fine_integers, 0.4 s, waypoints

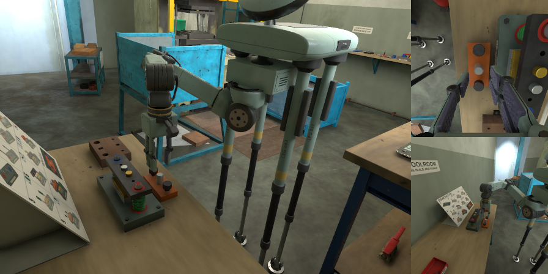R 587 -22 101, 0 0 -100, 98 -18 0, 39. Base. Camera 1000 522 523, -67 -60 -44, -69 72 7
58696,-2225,10122,24106,20107,20,3852,0,0,0

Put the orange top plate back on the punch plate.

58696,-2225,8722,24211,20070,40,3853,2,18,3
